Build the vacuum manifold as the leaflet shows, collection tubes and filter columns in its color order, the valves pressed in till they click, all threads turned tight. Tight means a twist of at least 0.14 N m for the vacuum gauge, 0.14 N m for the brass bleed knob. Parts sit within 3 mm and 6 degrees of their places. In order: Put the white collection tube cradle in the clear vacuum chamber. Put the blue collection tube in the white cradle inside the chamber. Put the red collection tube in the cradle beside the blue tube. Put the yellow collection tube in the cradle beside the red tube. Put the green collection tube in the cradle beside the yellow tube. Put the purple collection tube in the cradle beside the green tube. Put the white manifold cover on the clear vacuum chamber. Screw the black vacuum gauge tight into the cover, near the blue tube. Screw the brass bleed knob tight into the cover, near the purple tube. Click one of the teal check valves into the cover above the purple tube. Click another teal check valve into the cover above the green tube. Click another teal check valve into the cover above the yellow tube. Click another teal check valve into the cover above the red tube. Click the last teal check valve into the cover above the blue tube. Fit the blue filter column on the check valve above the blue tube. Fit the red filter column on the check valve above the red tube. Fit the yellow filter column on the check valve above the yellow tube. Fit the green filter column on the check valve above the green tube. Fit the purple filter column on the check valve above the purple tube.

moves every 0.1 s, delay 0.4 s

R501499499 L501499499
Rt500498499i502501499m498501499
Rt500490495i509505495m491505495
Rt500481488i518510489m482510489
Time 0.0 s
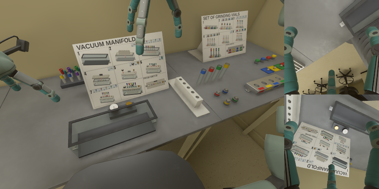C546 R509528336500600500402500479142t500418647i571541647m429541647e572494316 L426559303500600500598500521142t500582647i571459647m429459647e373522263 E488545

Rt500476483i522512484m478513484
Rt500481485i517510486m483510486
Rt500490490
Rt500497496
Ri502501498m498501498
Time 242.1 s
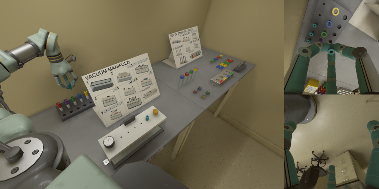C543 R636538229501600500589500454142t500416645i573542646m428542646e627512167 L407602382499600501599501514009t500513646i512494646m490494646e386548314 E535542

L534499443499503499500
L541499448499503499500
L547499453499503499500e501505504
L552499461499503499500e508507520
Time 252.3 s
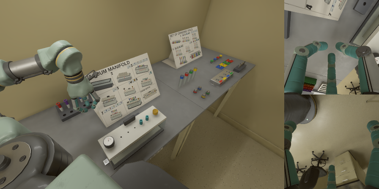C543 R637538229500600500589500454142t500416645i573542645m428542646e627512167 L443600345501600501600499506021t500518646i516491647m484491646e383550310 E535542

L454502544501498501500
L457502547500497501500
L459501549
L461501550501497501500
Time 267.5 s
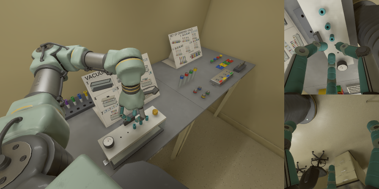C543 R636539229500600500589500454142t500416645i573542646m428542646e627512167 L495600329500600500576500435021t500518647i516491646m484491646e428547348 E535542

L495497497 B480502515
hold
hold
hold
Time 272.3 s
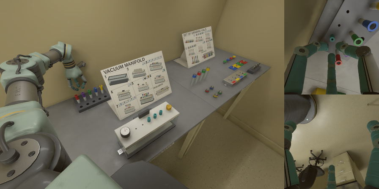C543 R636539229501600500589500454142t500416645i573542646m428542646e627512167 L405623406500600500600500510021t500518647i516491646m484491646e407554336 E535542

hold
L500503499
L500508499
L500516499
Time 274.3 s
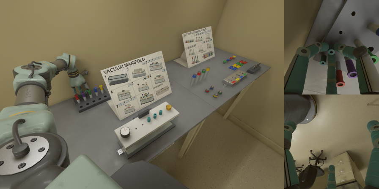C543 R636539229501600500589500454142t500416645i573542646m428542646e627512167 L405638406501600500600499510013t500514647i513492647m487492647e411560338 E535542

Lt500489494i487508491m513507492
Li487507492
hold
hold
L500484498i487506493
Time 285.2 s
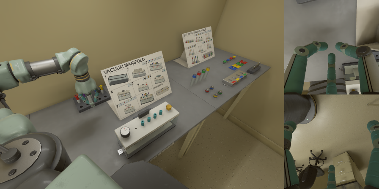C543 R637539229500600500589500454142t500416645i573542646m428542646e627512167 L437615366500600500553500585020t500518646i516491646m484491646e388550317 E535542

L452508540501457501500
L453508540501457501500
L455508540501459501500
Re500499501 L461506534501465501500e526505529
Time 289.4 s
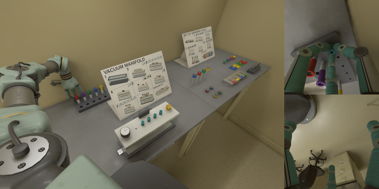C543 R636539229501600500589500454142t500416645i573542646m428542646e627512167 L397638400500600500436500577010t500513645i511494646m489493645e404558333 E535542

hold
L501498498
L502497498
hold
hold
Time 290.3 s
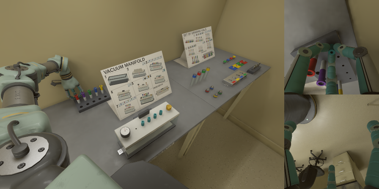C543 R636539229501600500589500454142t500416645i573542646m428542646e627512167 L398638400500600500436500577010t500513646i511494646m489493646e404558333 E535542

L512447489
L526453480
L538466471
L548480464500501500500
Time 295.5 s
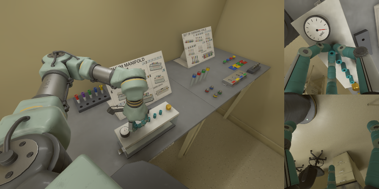C543 R636539229500600500589500454142t500416645i573542646m428542646e626512167 L498614328499600501439499579008t500512645i510495645m489494645e431554350 E535542

L499505499
hold
hold
L499502499
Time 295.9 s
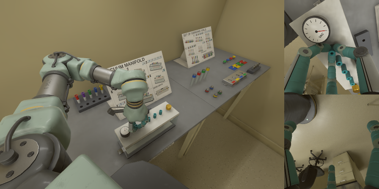C543 R637539229500600500589500454142t500416645i573542646m428542646e627512167 L498615328499600501439499579008t500513645i510495645m489494645e432555350 E535542

L499498499
L499497499
L499496499
hold
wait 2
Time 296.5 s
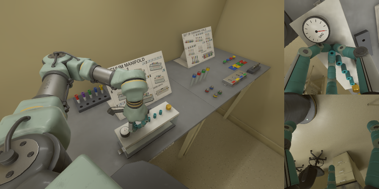C543 R637539229500600500589500454142t500416645i573542646m428542646e627512167 L498615328499600500439499579008t500513645i510495645m489494645e432555350 E535542

hold
hold
L499499499
hold
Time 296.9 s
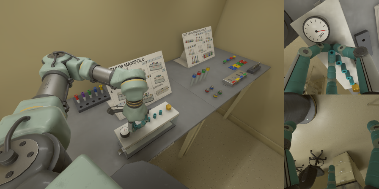C543 R636539229500600500589500454142t500416645i573542646m428542646e626512167 L497615327499600500439499579008t500513645i510494645m489494645e431554349 E535542

hold
hold
Lt500489494i485509490m515509491
Lt500498499i497502499m503502499
Lt500501500i501499500m499499500
Lt500502500i502499500m498499500
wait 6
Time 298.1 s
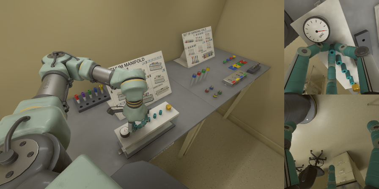C543 R636539229500600500589500454142t500416645i573542646m428542646e626512167 L497615327499600500439499579014t500516645i512493646m487493646e431554349 E535542

L499500500
L498500500
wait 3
L499485500t500503500i504497500m497498500
L497470501t500505501i505497501m495497501
L486458505i505497501m495497501
L473458509t500503501m497498501
L457472515i502499500
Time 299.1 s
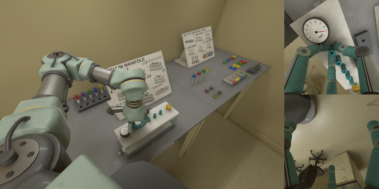C543 R636539229500600500589500454142t500416645i573542646m428542646e626512167 L497615327499600500439499579014t500515645i512493646m486493646e431554349 E535542

L446490520t500501500
L439504523t500501500i501499500
L438510525
L440511526500501501500
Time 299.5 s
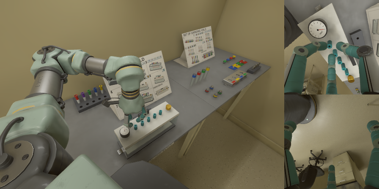C543 R636539229500600500589500454142t500416645i573542646m428542646e626512167 L493603329499600500439499579024t500520646i517490646m482490646e426548347 E535542

L442512528
L445511531
L447512535
L451512541501501500500
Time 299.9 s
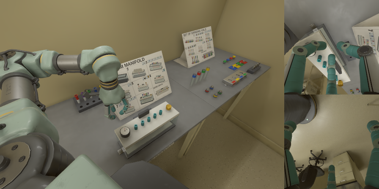C543 R636539229500600500589500454142t500416645i573542646m428542646e627512167 L474602337500600500439500579026t500521646i518489646m482490647e404548334 E535542

L455512546
L462512551
L467512554501501500500
L474511557
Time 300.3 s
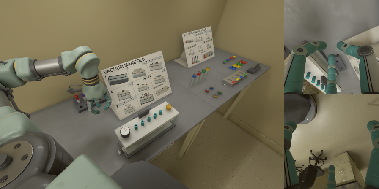C543 R637539229500600500589500454142t500416645i573542646m428542646e627512167 L454606348499600500440500580026t500521646i518489646m482490647e390550320 E535542

L478511559
L483510561
L485511562
Re500500500 L486511562501501500500e538502537
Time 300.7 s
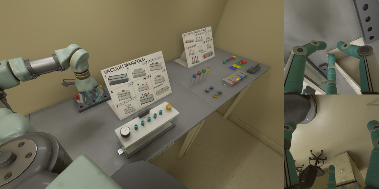C543 R637539229500600500589500454142t500416645i573542646m428542646e627512167 L440611366500600500440500580026t500521646i518489646m482490647e389550318 E535542

L487511559
L490510550
L493511536
L497508520
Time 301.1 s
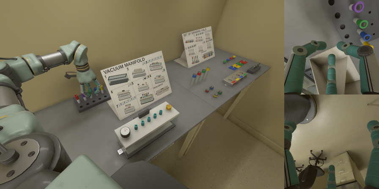C543 R637539229501600500589500454142t500416645i573542646m428542646e627512167 L432616388500600499441501581026t500521646i518489646m482490647e397551327 E535542

hold
hold
hold
hold
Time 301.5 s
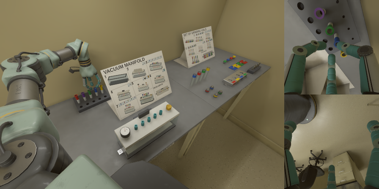C543 R636539229501600500589500454142t500416645i573542646m428542646e627512166 L428620406500600499442501581026t500521646i518489646m482490647e410552338 E535542

hold
hold
L501498499
hold
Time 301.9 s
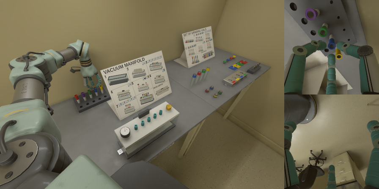C543 R636538229501600500589500454142t500416645i573542646m428542646e627512167 L427622408500600500442500581026t500521646i518489646m482490647e412553340 E535542

L502497499
hold
hold
hold
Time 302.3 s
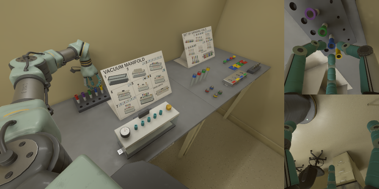C543 R636539229500600500589500454142t500416645i573542646m428542646e627512166 L428622408500600500442500581026t500521646i518489646m482490647e412553340 E535542

L500502499
L500507499
L500513499
L500517499
L500516498
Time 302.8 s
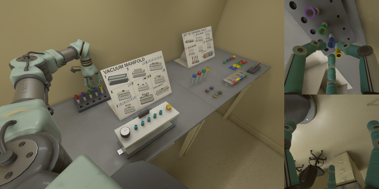C543 R636539229501600500589500454142t500416645i573542646m428542646e627512167 L428621409500600500442500581026t500521646i518489646m482490647e413553340 E535542

L500512498
L500506498
hold
hold
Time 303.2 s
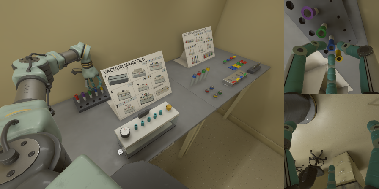C543 R636539229501600500589500454142t500416645i573542646m428542646e627512167 L428626409500600500442500581026t500521646i518489646m482490647e413555340 E535542

Lt500496500i497502500m504502500
Li496502500
Lt500496500i496502500m505503500
Lt500496500i496502500m505503500
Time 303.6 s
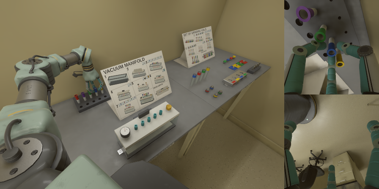C543 R636539229501600500589500454142t500416645i573542646m428542646e627512166 L428629408500600500442500581026t500521646i518489646m482490647e414556340 E535542

Lt500496500i496502500
Lt500497499i496502498m504502498
Lt500489495i485509492m515509491
Lt500480489i476515483m525514482
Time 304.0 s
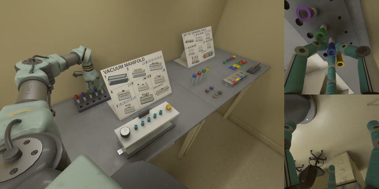C543 R636539229501600500589500454142t500416645i573542646m428542646e627512166 L428629408500600500442500581018t500517646i515491646m485492647e414556340 E535542

Lt500478487i474516480m527515479
Li475515481m525514481
Lt500479487i477515482m522513483
Lt500481488i477515483m521513484
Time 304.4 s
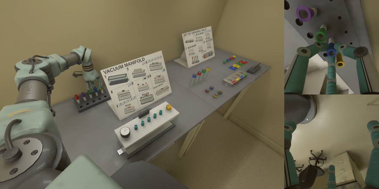C543 R636539229501600500589500454142t500416645i573542646m428542646e627512166 L428629408500600500442500581011t500514646i512493646m489494646e414556340 E535542

Li478515484m520513485
Li478515483
Lt500480488i477516482m521514484
Lt500479488i476517481m523515483
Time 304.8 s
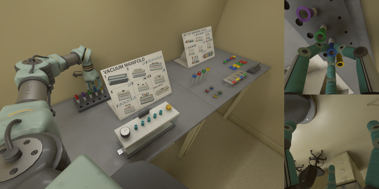C543 R636539229501600500589500454142t500416645i573542646m428542646e627512166 L428629408500600500442500581008t500513645i510493645m492494645e414556340 E535542

L499499499t500478487i475517480m523515482
hold
Lt500479487i476517481
hold
Li477517481m522514483
hold
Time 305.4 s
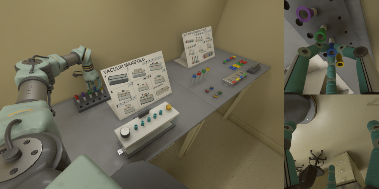C543 R636539229501600500589500454142t500416645i573542646m428542646e627512167 L428629409500600500442500581008t500513645i510493645m491495645e414556340 E535542

hold
L500485498
L501471496
L503456487
L505452474
L509459458
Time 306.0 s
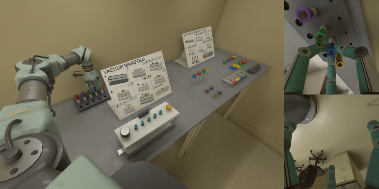C543 R636539229501600500589500454142t500416645i573542646m428542646e627512167 L428629409500600500442500581008t500513645i511493645m491495645e414556340 E535542

L512470446
L514481439i477518481m521515483
L515486437499500500500
L518489437
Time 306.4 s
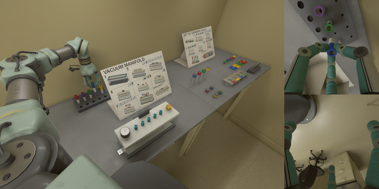C543 R636539229501600500589500454142t500416645i573542646m428542646e626512166 L429615403500600501442500581008t500513645i510493645m491495645e408551337 E535542

L521489438
L526488441
L532488444
L538488448i477519481m523512484
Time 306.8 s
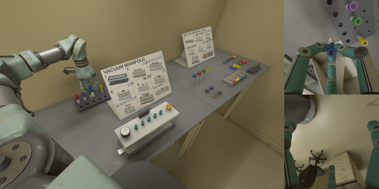C543 R636538229501600500589500454142t500416645i573542646m428542646e627512167 L435608380500600501442499581008t500513645i511493645m491496645e393550323 E535542

L543488451
L547488455
L550488458
L552488461
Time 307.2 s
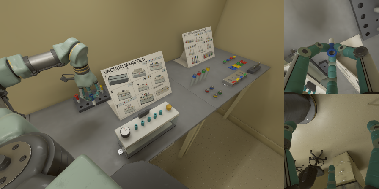C543 R637539229501600500589500454142t500416645i573542646m428542646e627512167 L444605363500600501442499581008t500513645i511493645m490497645e389550318 E535542

L554488464e538491537
L555488467i477518481m521513484e547488541
L556488469e553487542
L557489471e560488541
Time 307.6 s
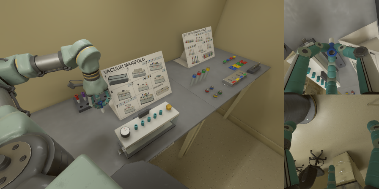C543 R637539229501600500589500454142t500416645i573542646m428542646e627512167 L460601347499600501442499581008t500513645i511494645m491495645e393549323 E535542

L556489473
L548490478
L537492483
L521495489
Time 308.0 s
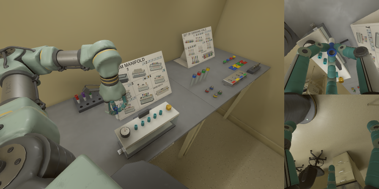C543 R637539229501600500589500454142t500416645i573542646m428542646e627512167 L480597335499600500442499581008t500513645i511494645m491495645e408546337 E535542

hold
Li477519481m520513485
hold
hold
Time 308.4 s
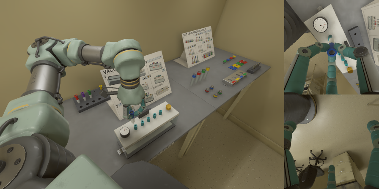C543 R636539229500600500589500454142t500416645i573542646m428542646e626512167 L496594328499600500442499581008t500513645i511494645m491496645e428542348 E535542

hold
hold
Lm521511486
hold
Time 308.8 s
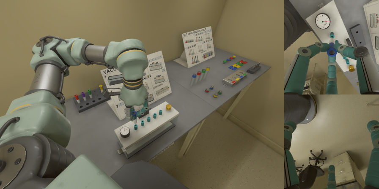C543 R636539229500600500589500454142t500416645i573542646m428542646e626512167 L497594327500600500442500581008t500513645i511494645m491496645e431542349 E535542

L498499500
hold
hold
L499499500
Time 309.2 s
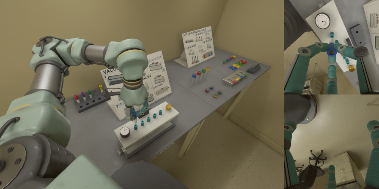C543 R636539229500600500589500454142t500416645i573542646m428542646e626512167 L497594327500600500442500581008t500513645i511494645m491496645e431542349 E535542

Lt501479487i478519481m519512486
hold
L499500500
L500504499500500501500
L502508499501500502500
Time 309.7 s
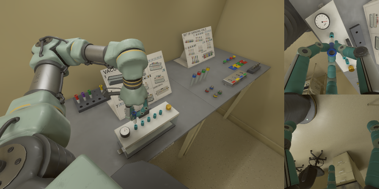C543 R636539229500600500589500454142t500416645i573542646m428542646e626512167 L497594327500600500442500581008t500513645i511494645m491495645e431542349 E535542

L502509499
L501509499
L499507499500500501500
L499507499
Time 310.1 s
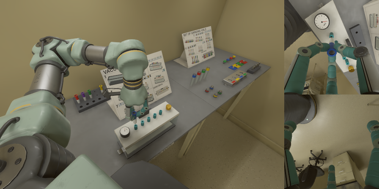C543 R636539229500600500589500454142t500416645i573542646m428542646e626512167 L497595328499600500442500581008t500513645i511494645m491496645e431542349 E535542

L499507499t501479487i477519481m519510487
L499507500
hold
hold
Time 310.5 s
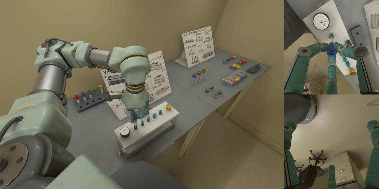C543 R636539229500600500589500454142t500416645i573542646m428542646e626512167 L498598327497600501442498581008t500513645i511494645m491496645e433544350 E535542

hold
L499499499t501483491i482514487m514509491
Lt500494497i494505496m505503497
Lt500501500i501500500m499500500
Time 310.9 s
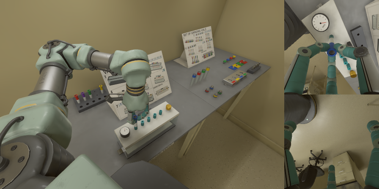C543 R636539229500600500589500454142t500416645i573542646m428542646e626512167 L498600328497600500442498581008t500513645i511494645m491495645e433545350 E535542

Lt500502500i502499500m498499500
Lt500503500i502499500m497498500
Lt500504500i503498500m497498500
Lt500506500i504497500m494496500
